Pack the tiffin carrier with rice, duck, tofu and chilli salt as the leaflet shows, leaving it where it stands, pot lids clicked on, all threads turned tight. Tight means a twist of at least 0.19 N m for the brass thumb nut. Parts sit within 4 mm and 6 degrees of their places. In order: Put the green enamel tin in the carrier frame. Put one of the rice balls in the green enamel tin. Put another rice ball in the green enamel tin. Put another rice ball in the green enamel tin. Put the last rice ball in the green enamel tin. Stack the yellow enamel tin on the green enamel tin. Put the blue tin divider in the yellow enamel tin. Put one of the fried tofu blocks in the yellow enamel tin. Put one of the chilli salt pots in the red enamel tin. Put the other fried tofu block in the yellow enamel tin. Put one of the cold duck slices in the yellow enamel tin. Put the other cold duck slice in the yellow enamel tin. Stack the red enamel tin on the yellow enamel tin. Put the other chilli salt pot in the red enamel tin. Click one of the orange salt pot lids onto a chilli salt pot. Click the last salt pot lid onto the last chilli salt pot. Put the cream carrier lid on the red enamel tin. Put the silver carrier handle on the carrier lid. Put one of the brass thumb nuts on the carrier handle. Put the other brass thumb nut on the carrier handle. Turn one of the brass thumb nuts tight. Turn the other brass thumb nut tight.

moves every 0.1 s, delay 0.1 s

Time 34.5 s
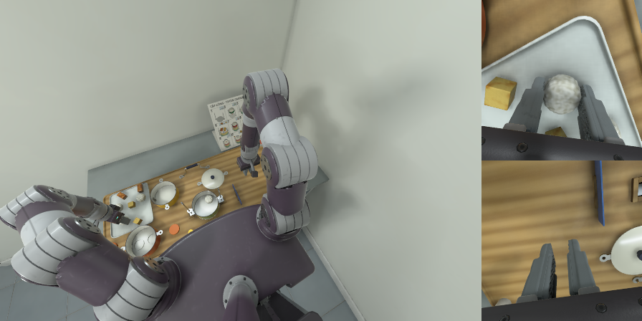C558 R508685346500600499409500459019e513560331 L354715296500600500403500524041e382598277

hold
hold
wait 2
L502489499
L506477500500500501500
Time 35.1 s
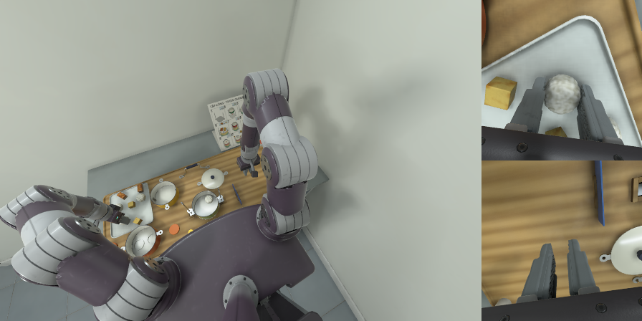C558 R508685346500600499409500459019e513560331 L354715296500600500403500524040e382597277

L519464502500501501500
L534456503500502500500
L544454504
L550457505500502499500
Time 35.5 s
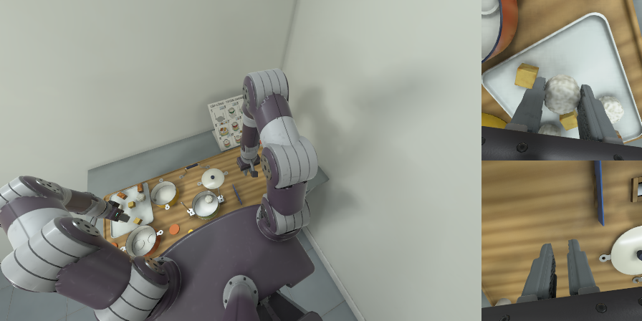C558 R508685346500600499409500459019e513560331 L363700297499600501403499525040e391578278

L554460505
L555462505499502499500
L556464506
L557466506500502499500
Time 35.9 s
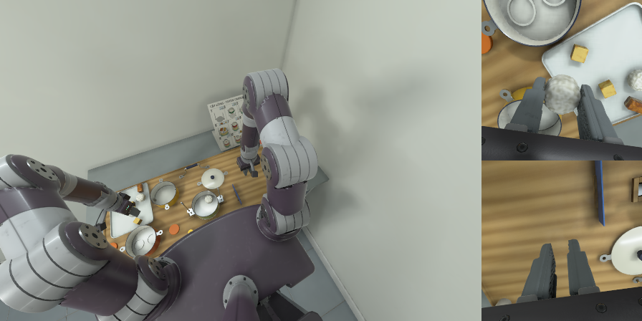C558 R508685346500600499409500459019e513560331 L386683300498600500404498528040e408561277

L559468505
L560470505500502498500
L561474506
L563478506499502498500
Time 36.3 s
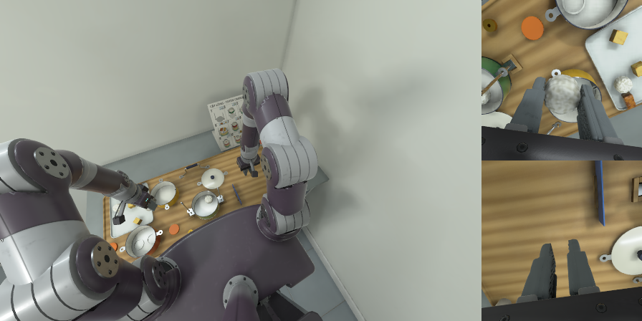C558 R508685346500600499409500459019e512560331 L410670302498600501405498530040e427550274

L565485506
L564494506500502498500
L560510505500502498500
L552527504500502499500
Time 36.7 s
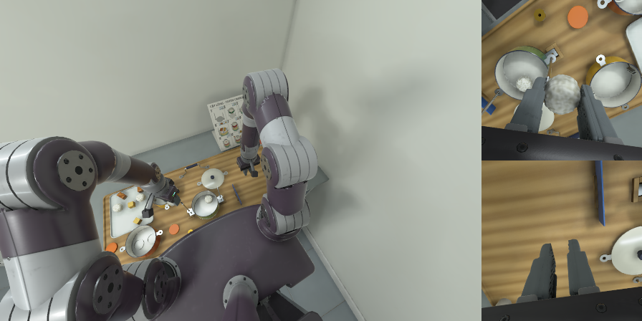C558 R508685347500600499409500459019e512560331 L436666305498600501406498533040e441548274

L538544503500502499500
L525555501501502498500
L513556499
L505550498
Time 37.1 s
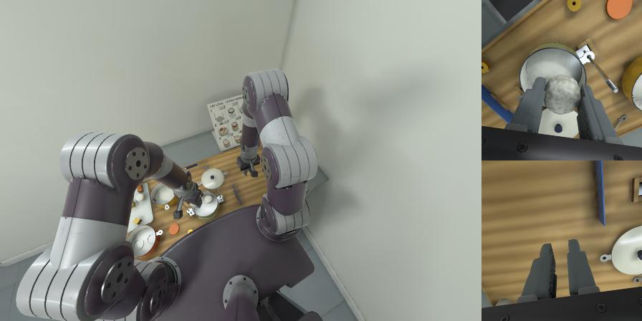C558 R508686346500600499409500459019e512560331 L451685306499600500406499535040e449564289

L501536498
L500521498
L500510498
hold
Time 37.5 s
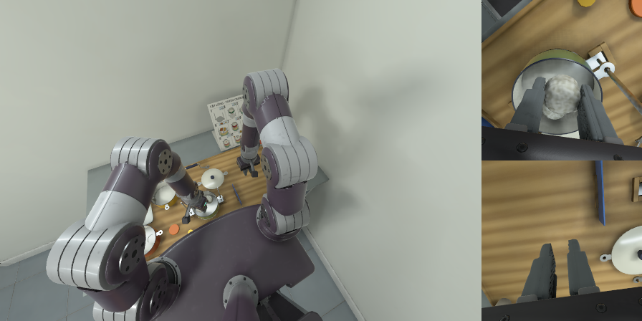C558 R508686346500600499409500459019e512560331 L452699306500600500406500535040e450574295

hold
hold
L500506500
Re500500499 L500514499e501513515
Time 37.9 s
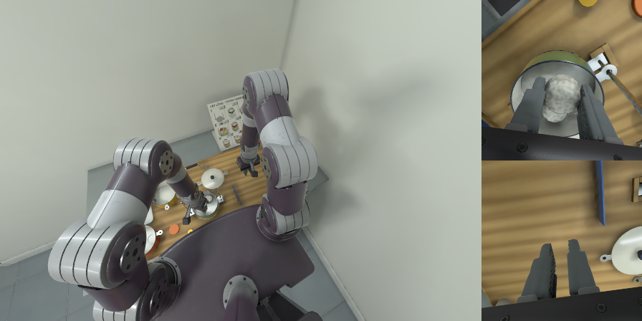C558 R508686346500600499409500459019e512560331 L452699306500600501406500535040e450575295

L500523498499500499500e501522517
Re498499503 L500527499e500527510
L500523499e500524505
Re500499503 L500516498501500500500e500516503
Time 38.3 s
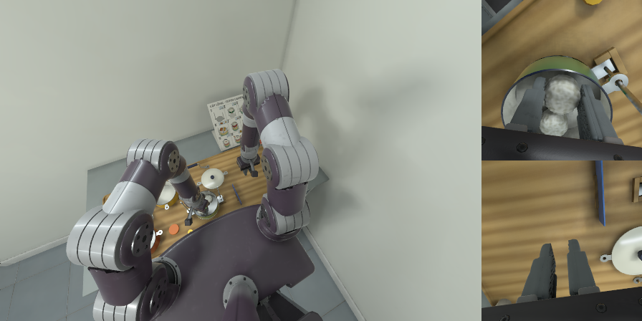C558 R508686346500600499409500459019e512560331 L452710306501600500406501535040e450585301

L500510498e501510503
L500504499501500500504e500504502
Le500502501
hold
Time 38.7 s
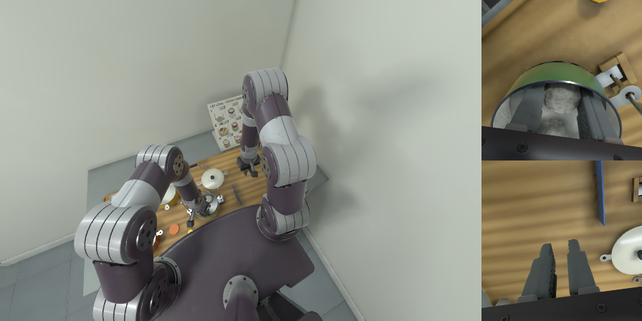C558 R508686346500600499409500459019e512560331 L452714306501600500406500535044e450588302

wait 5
L499499499
hold
hold
hold
L500490499
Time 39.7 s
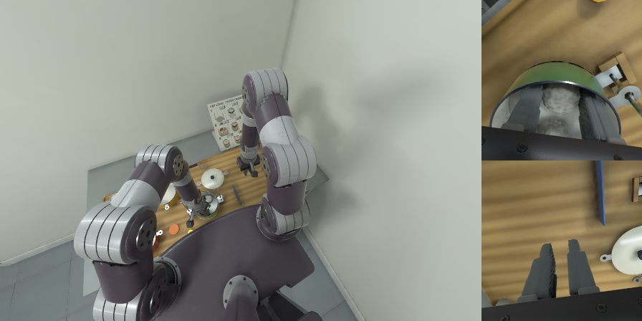C558 R508686346500600499409500459019e512560331 L452714306501600500406500535044e450587301

L499478499
L499461499e498463481
L500448499e497453470
L500441499499500500500e496449464
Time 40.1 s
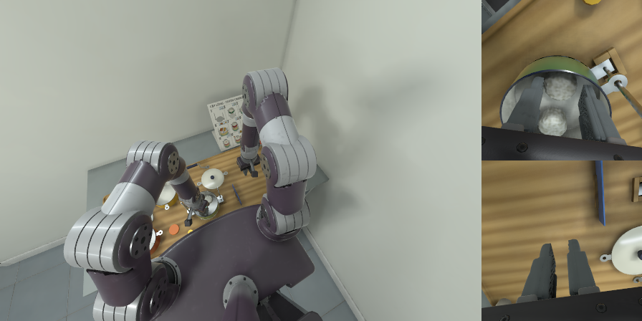C558 R508686346500600499409500459019e512560331 L451702306500600501406500535044e449573293

L499440499499500500508
L496446499499497501500
L490455499499493500500
L475463501499489500500
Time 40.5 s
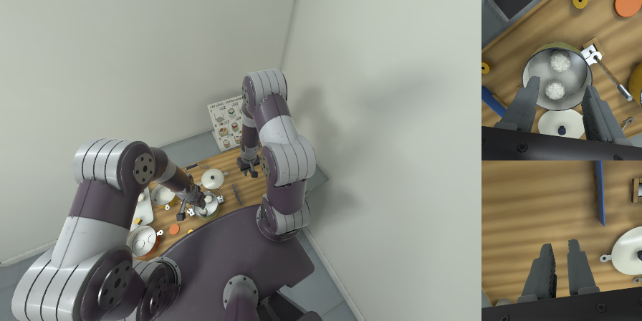C558 R508686347500600499409500459019e512560332 L450679306500600501405499532052e447555280

L459471501499486500500
L446483501499484500500
L439494501499483501500
L436503502499483501500
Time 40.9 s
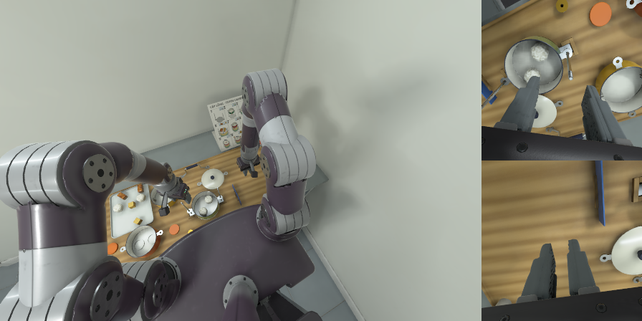C558 R508686347500600499409500459019e512560332 L432669307501600501401501512052e435551275

L436507502499483501500
L436511501500483501500
L437513501500483502500
L438515500500483502500
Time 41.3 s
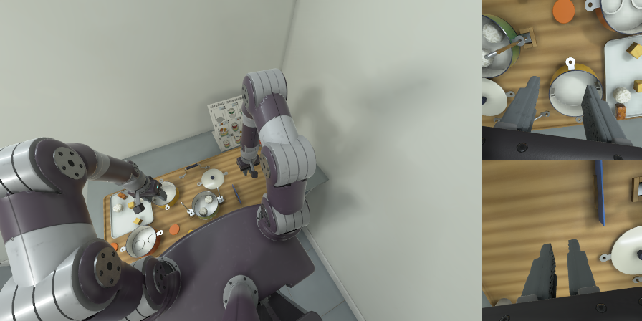C558 R508686346500600499409500459019e512560332 L405672309502600500401502487052e419557278

L439517501500483502500
L439519501500483502500
L439521501500483502500
L440522501500483502500
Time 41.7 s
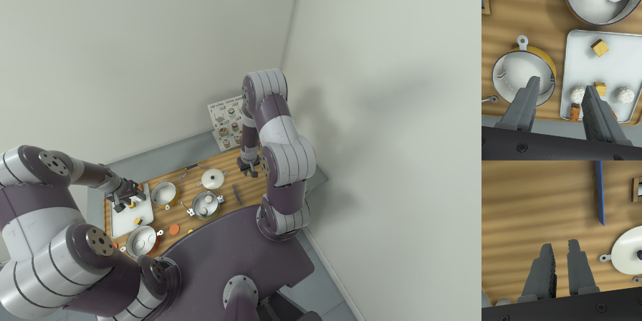C558 R508686346500600499409500459019e512560332 L379680310501600500407501463052e403568280

L442524501500483501500
L443527501500483501500
L445529501500484502500
L453529501501485502500
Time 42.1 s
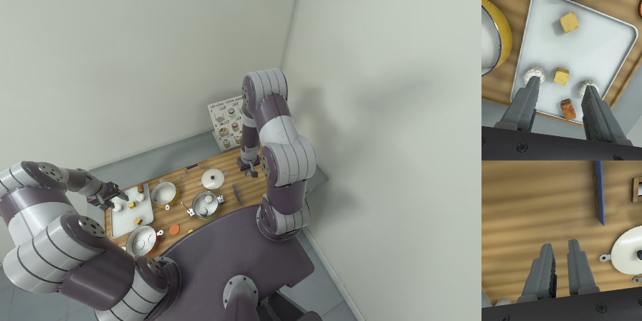C558 R508686346500600499409500459019e513560332 L355690311501600499419501442052e389585281

L463528501501487502500
L477523500500491502500
L489516500500494501500
L497508500501497501500
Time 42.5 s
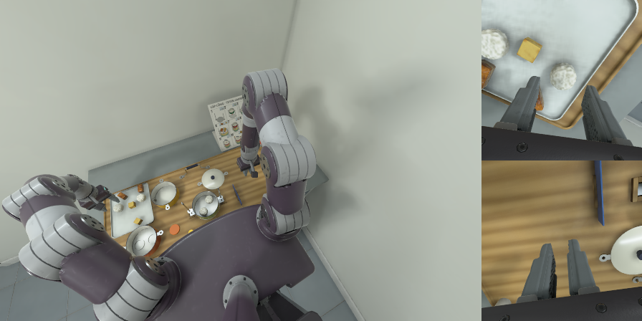C558 R508686346500600499409500459019e513560332 L342701312501600499429500429052e383599281

hold
hold
hold
hold
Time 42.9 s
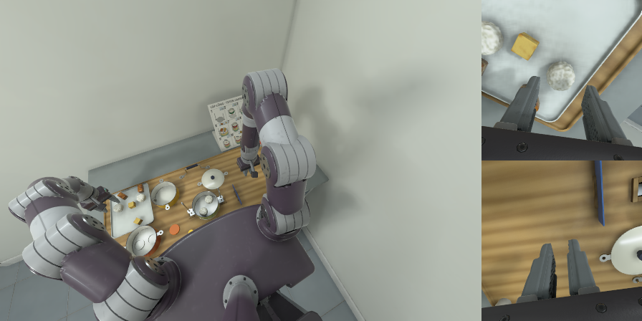C558 R508686346500600499409500459019e513560332 L341703312500600500430500428052e382599281

hold
hold
L502499500
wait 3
L501506499
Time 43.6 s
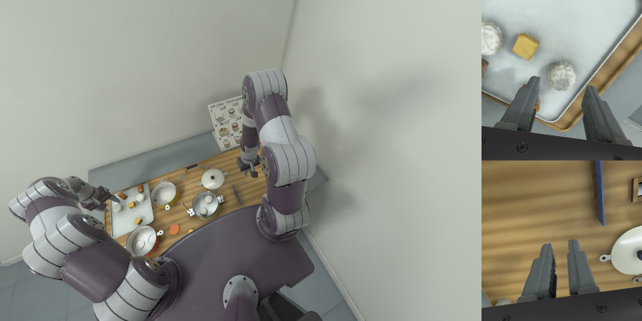C558 R508686346500600499409500459019e513560332 L341703312500600500430500428052e382599281

L501514499
L500522500
L500525500
L501522499
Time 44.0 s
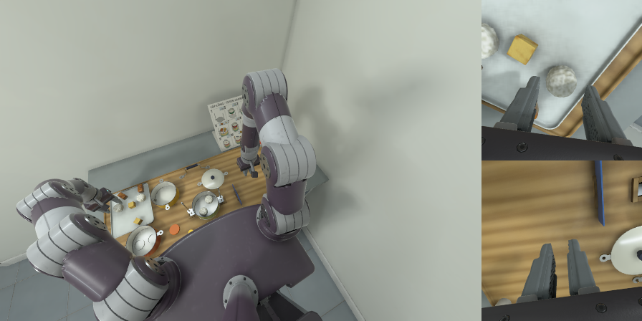C558 R508686346500600499409500459019e513560332 L341710312500600500430500428052e381607282

L501515499
L501508499
L501503500
hold
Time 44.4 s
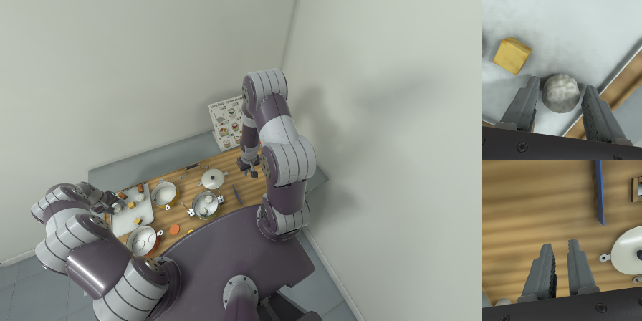C558 R508686346500600499409500459019e513560332 L341716312500600500430500428052e381612282

hold
L501499499500500501497
L501499499500500501496
hold
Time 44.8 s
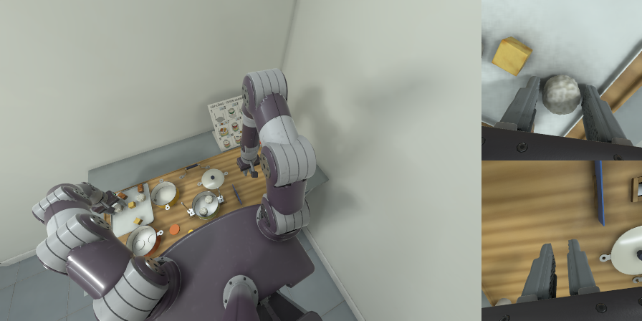C558 R508686346500600499409500459019e513560332 L341716312499600500430499428048e381611282

L501499499500500500497
hold
L501499499500500500497
hold
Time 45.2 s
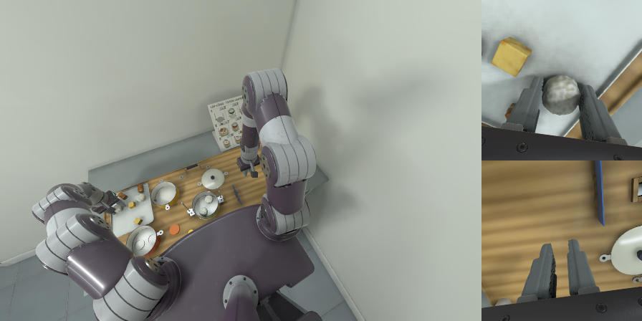C558 R508686346500600499409500459019e513560332 L341716312499600500430499428042e381611282

L501499500500500500497
hold
hold
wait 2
L503491499501499500500
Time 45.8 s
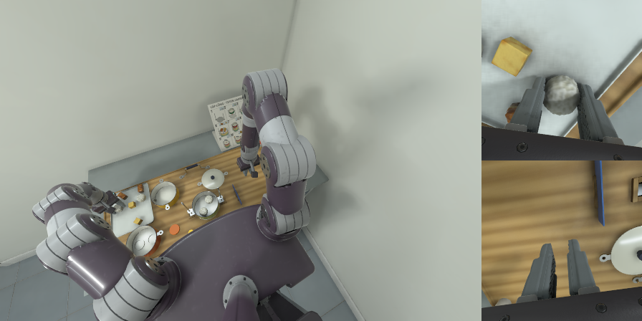C558 R508686346500600499409500459019e513560332 L341716312499600500430499428040e381612282

L507481499
L519471500500498500500
L533466500500497500500
L544463500500496500500
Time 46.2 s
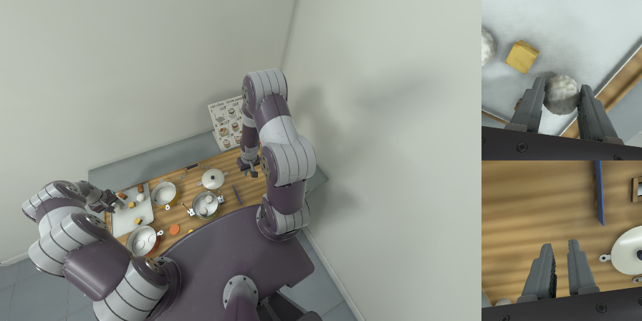C558 R508686346500600499409500459019e513560332 L347708312499600500432500427040e386597283

L550463500500495499500
L553464500499495499500
L554466499499495499500
L555468499500496499500
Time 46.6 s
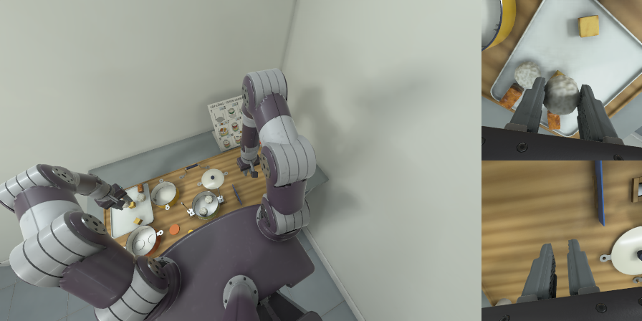C558 R508686346500600499409500459019e513560332 L367693312499600501437500422040e398577283

L555469500500496498500
L556470500499495498500
L557471499499495499500
L558473500500496499500
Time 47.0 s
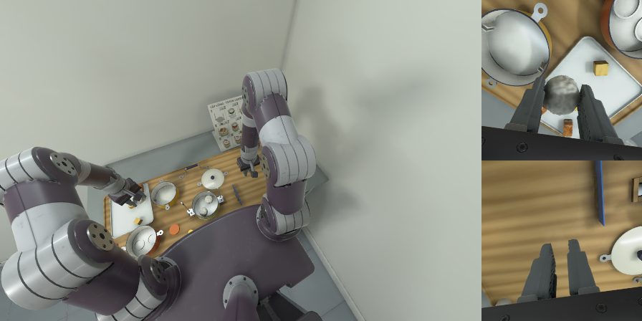C558 R508686346500600499409500459019e512560332 L390681312499600501443500418040e414563281

L558474500500496499500
L559477499500495498500
L560479499500495498500
L561483499499495499500
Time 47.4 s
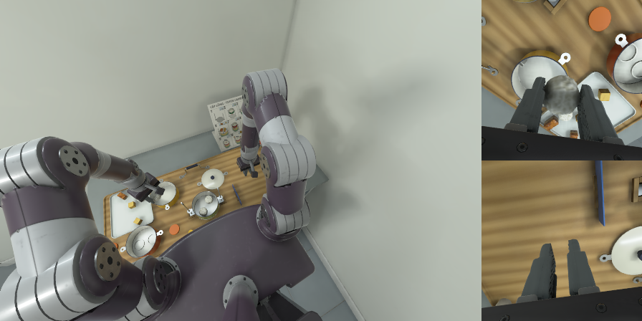C558 R508686346500600499409500459019e512560332 L415671312499600501449500414040e429553277

L562487500499496499500
L562495500500496498500
L561504500500495498500
L557518499500495499500
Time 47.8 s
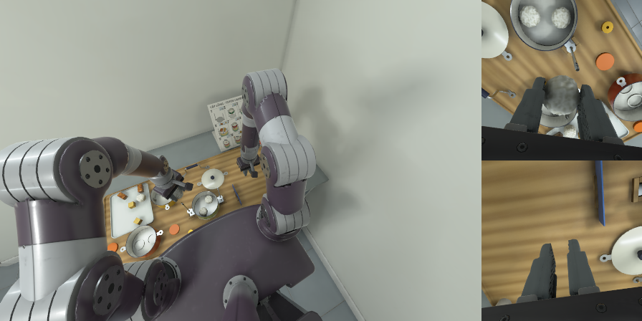C558 R508686346500600499409500459019e512560332 L440667312499600501454500411040e443551276

L551531499500496499500
L540544499501496498500
L528552498501495498500
L517551497501496499500
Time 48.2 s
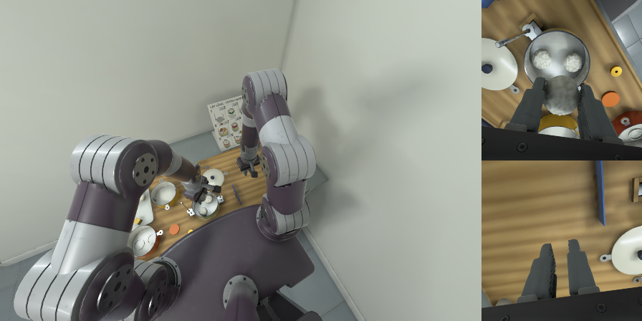C558 R508686346500600499409500459019e512560332 L459682311499600500460500408040e455563287

L509544498501497499500
L504531498501498499500
L502519499501498499500
L501508499
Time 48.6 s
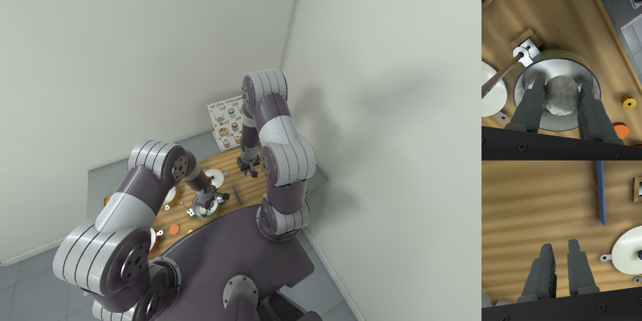C558 R508686346500600499409500459019e512560332 L463699311499600500464500407040e458575294

L500502499
hold
hold
hold
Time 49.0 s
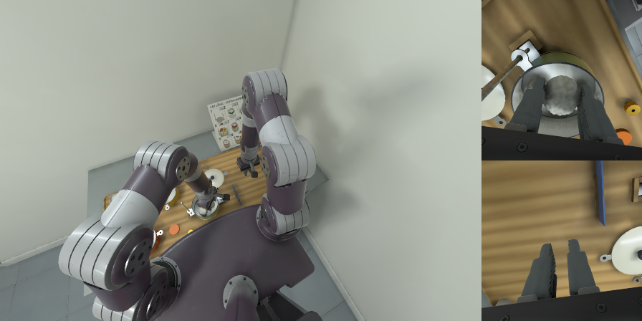C558 R508686346500600499409500459019e512560332 L463700311500600501465501406040e458576294

hold
L499500498
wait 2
L499499499
hold
L500500499
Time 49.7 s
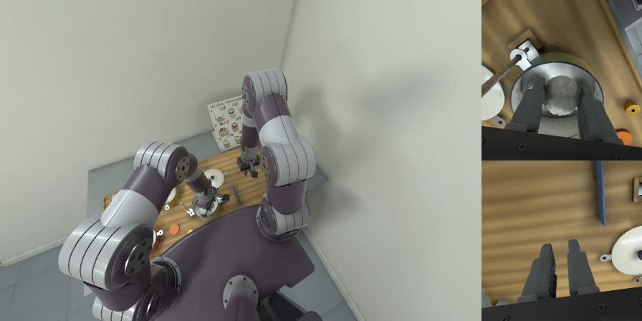C558 R508686346500600499409500459019e512560332 L463700311500600501465501406040e458576294

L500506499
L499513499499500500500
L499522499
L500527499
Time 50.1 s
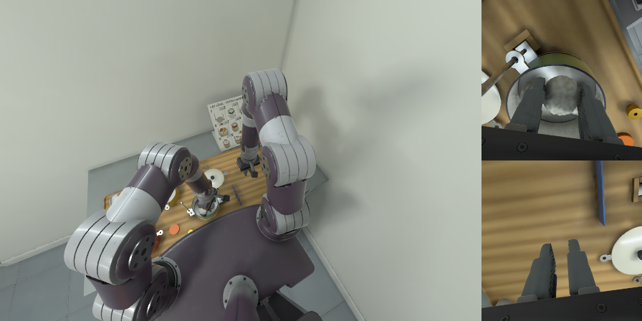C558 R508686346500600499409500459019e512560332 L463706311500600499465499406040e458581297

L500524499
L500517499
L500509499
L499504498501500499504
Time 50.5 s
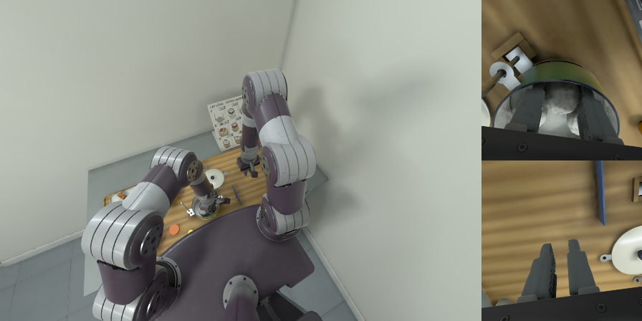C558 R508686346500600499409500459019e512560332 L463714311500600499465499406040e459589299

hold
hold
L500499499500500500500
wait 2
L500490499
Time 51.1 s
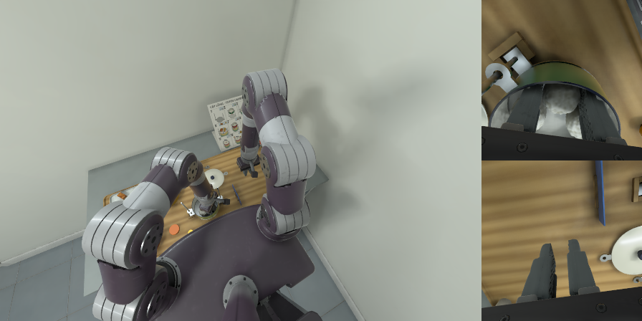C558 R508686346500600499409500459019e512560332 L463715311500600500465500406044e459589299

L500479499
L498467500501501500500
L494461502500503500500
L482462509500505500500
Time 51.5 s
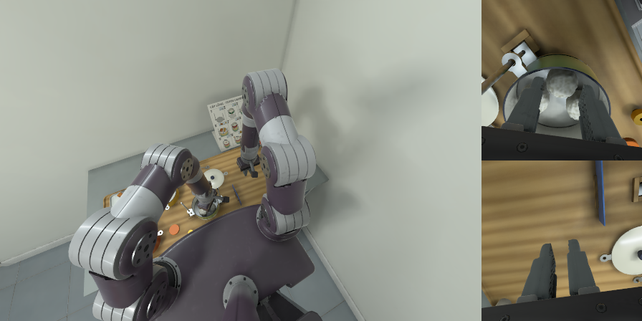C558 R508686346500600499409500459019e512560332 L462702312500600501463501407044e457578295

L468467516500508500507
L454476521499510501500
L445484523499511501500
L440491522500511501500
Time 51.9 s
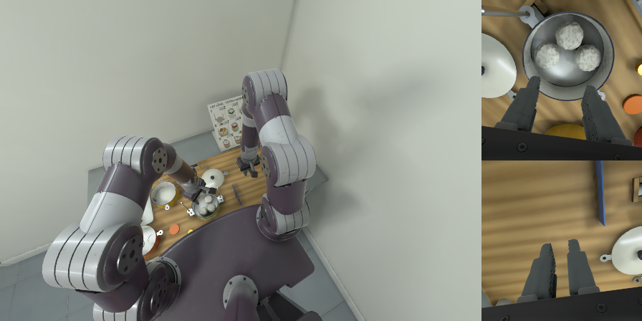C558 R508686346500600499409500459019e512560332 L445691320501600501451501413051e444570294

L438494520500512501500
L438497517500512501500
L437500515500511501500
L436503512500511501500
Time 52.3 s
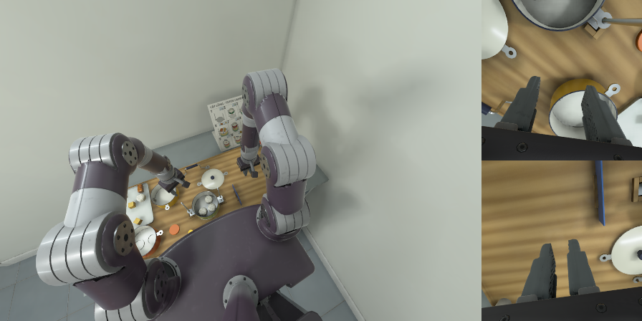C558 R508686346500600499409500459019e512560332 L419690329501600500437501422051e427573296

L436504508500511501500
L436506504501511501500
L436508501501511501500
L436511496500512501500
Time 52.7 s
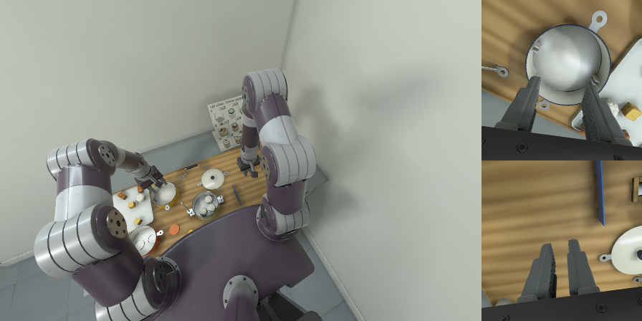C558 R508686346500600499409500459019e512560332 L392693332501600500425501434051e411580295

L438513492500511502500
L446515488501510502500
L457516486501509501500
L472515488500506501500
